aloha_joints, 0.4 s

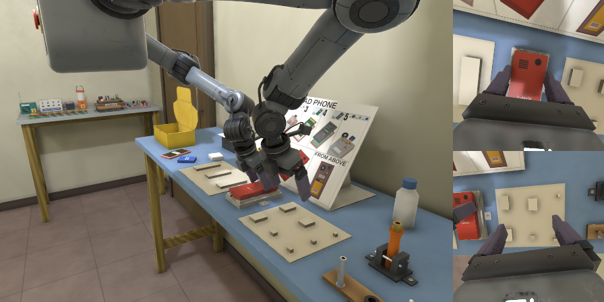R joints 83 48 -125 122 -42 -43 -36, 401 -209 1052, 39 4 -92, 10 -99 0, 94. L joints 60 12 -101 84 -56 -50 -29, 462 -1 980, 42 -1 -91, -2 -100 0, 69. Torso joints 671. Base. Camera -99 -756 1382, 47 83 -30, 86 -50 -2
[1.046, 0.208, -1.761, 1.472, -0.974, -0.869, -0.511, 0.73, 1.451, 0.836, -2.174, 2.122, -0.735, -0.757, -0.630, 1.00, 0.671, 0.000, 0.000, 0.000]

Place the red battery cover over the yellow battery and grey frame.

[1.048, 0.209, -1.757, 1.476, -0.983, -0.871, -0.506, 0.89, 1.451, 0.836, -2.174, 2.122, -0.736, -0.757, -0.629, 1.00, 0.671, 0.000, 0.000, 0.000]
